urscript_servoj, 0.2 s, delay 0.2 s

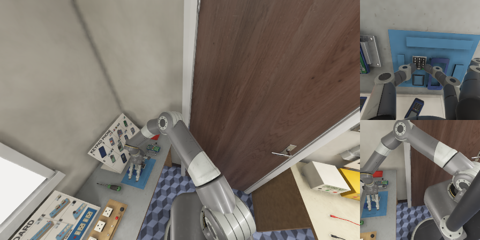R joints -24 72 34 84 -67 49 -94, 469 445 49, 0 0 -100, -95 30 0, 18, tips 0 -22 176, 30 122 159, 0 20 178, -30 123 159. Torso joints 909. Base. Camera 21 153 1000, 70 -3 -71, -5 -100 0
servoj([-0.4181, 1.2555, 0.6017, 1.4621, -1.1612, 0.8528, -1.6398])
rq_move(224)
set_thumb([0.000, -0.022, 0.176])
set_index([0.030, 0.122, 0.159])
set_middle([0.000, 0.020, 0.178])
set_ring([-0.030, 0.123, 0.159])
set_torso([0.909])
set_base([0.000, 0.000, 0.0000])

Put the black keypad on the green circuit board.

servoj([-0.4247, 1.2766, 0.5941, 1.4460, -1.1641, 0.8429, -1.6369])
set_thumb([0.000, -0.021, 0.176])
set_index([0.030, 0.125, 0.156])
set_middle([0.000, 0.019, 0.178])
set_ring([-0.030, 0.125, 0.156])
set_base([0.000, 0.000, -0.0001])
